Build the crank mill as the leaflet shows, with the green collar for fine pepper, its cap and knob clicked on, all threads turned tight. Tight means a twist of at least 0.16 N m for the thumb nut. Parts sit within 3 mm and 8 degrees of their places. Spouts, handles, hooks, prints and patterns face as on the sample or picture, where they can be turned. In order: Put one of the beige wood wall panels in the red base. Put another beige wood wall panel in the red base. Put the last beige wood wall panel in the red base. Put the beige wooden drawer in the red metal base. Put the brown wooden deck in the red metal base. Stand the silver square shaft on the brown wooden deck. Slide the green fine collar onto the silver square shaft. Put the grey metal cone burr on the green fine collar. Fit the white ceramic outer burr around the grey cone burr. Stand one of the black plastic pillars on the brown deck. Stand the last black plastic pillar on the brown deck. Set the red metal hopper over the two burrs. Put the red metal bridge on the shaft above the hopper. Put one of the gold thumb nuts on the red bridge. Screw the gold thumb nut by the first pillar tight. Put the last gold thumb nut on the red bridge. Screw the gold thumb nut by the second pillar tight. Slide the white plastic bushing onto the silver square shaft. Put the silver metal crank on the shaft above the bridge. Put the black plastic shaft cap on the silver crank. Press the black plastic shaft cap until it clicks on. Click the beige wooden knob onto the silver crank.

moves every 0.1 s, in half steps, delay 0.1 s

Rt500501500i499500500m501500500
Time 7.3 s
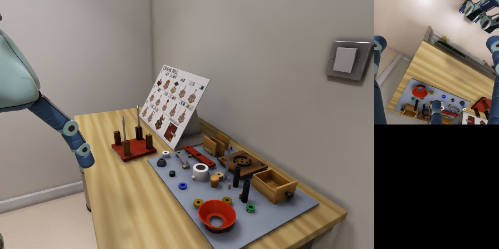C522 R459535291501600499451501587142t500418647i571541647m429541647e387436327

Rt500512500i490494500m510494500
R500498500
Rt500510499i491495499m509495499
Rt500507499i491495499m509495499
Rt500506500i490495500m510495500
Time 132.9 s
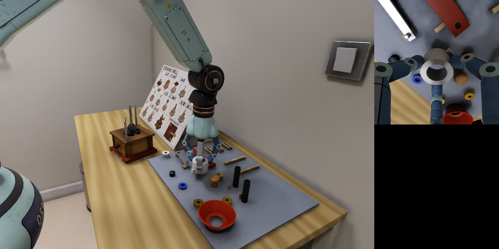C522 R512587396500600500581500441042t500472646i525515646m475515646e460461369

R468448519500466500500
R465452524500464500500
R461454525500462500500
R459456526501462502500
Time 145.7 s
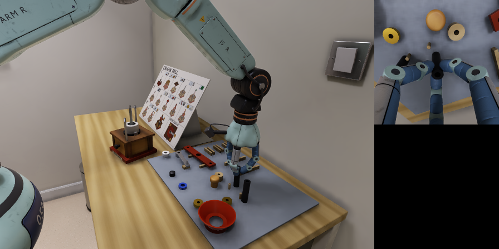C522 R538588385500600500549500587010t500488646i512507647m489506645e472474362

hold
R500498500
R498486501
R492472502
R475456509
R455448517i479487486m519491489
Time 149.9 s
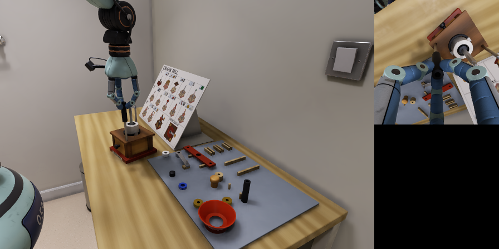C522 R451553419497600505549497587010t500488646i512506647m489507646e417431361

R500510500
hold
hold
R500502500
R500514500
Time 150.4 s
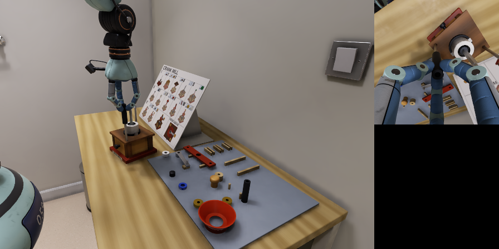C522 R451554419498600505549497587010t500488646i512506647m489507646e418432362

R500528500
R501544502
R501554502
R500552500
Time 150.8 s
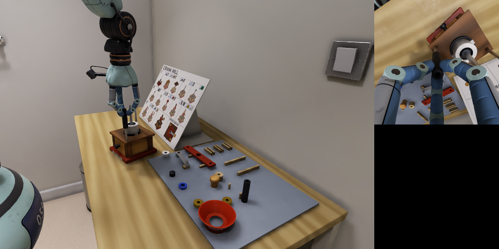C522 R451560419497600505549497587010t500488646i512506647m489507646e420434366

R500542500
R500530500
R500520500
R500510500
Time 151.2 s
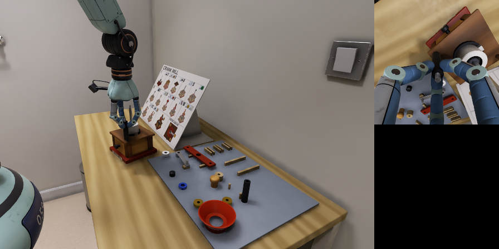C522 R451569419497600505549497587010t500488646i512506647m489507646e424437371

Rt501514492i478487484m517492490
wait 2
R500500500t501507497i488493494m509496496
R500498500t500500501i500500501m501500500
Rt500498500i502501500m498501500
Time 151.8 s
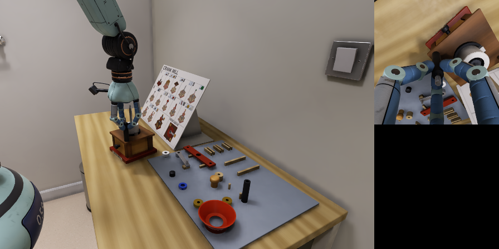C522 R451570419497600505549497587011t500487646i512507647m489507646e424438372

Rt500496499i503502499m497502499
R500500500t500492500i506504499m493504500
Rt500492500i506504499m493504500
Ri504503500m495502501
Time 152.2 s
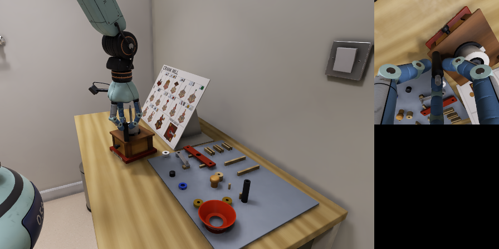C522 R451570419497600505549497587022t500481646i517509646m484510646e424438372

R500498500t500498500
R500486500
R500468500
R501446498
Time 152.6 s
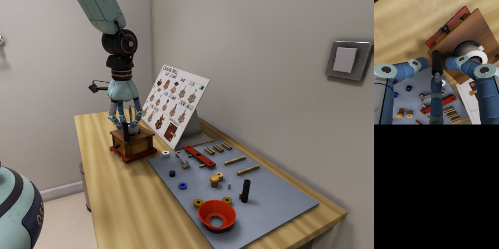C522 R451568419497600505549497587029t500478646i519511646m480511647e424437371

R509430495
R540444479
R570468462498500501500
R588490452
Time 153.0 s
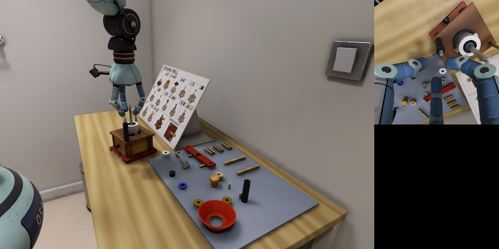C522 R456556415498600505549497587029t500478646i519511646m480511647e420433363

R588504452
R588514452498500499500
R588518452
R590520452
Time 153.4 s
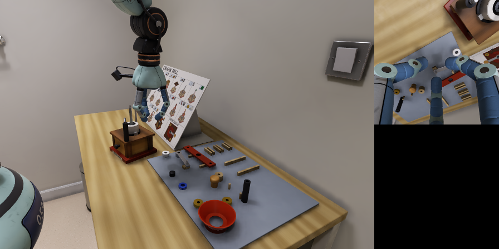C522 R476557405497600504549498587029t500478646i519511646m480511647e427435361

R588522452497500497500
R588524452
R587524453
R588526451
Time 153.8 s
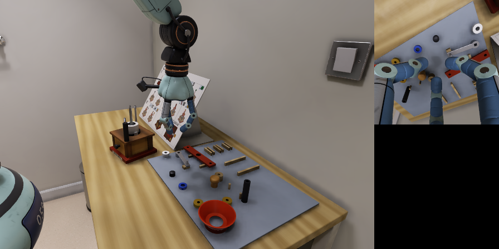C522 R495562394498600503549499587029t500478646i519511646m480511647e439440361

R588526452
R587526453497500497500
R587528453
R587530453
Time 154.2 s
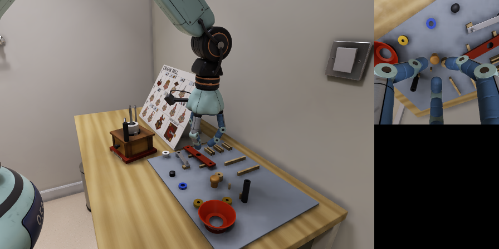C522 R514568384498600501549500587029t500478646i519511646m480511647e451448359

R585530455
R579532457497500497500
R576534460
R561532466
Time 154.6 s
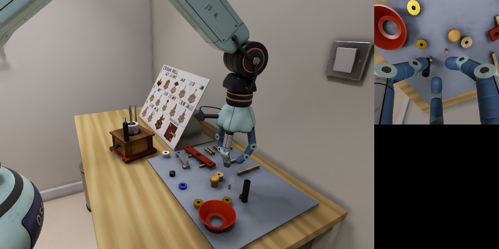C522 R532574374499600500549500587029t500478646i519511646m480511647e463459356

R547530474
R529526486
R514520492
hold
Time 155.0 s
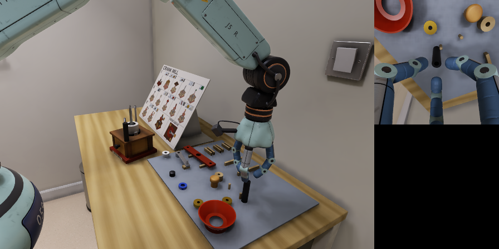C522 R541581369499600500549500587029t500478646i519511646m480511647e471468354

R500502500
hold
hold
R501510502
R501520502
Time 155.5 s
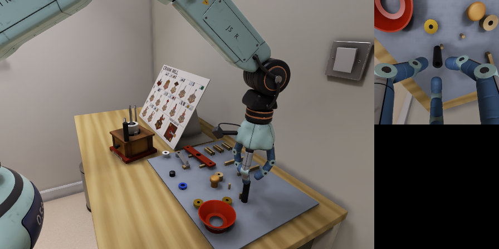C522 R541581368500600500549500587029t500478646i519511646m480511647e471469353

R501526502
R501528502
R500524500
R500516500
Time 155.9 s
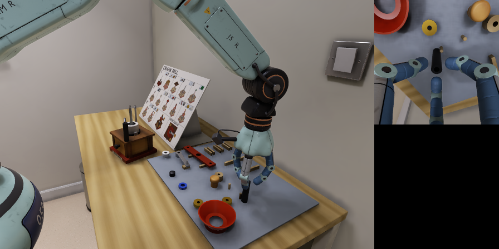C522 R541586369500600500549500587029t500478646i519511646m480511647e473472354

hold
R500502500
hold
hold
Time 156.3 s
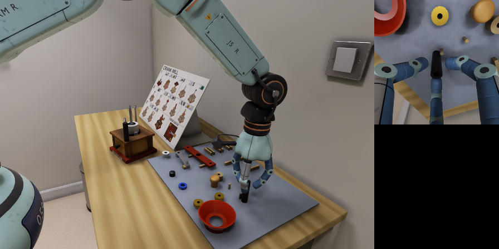C522 R541588369500600500549500587029t500478646i519511646m480511647e474473354

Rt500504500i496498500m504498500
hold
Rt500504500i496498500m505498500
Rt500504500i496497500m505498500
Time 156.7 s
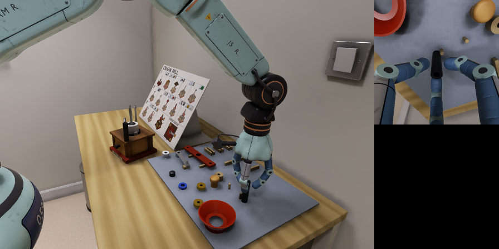C522 R541588369500600500549500587024t500480646i517510647m483510647e474473354

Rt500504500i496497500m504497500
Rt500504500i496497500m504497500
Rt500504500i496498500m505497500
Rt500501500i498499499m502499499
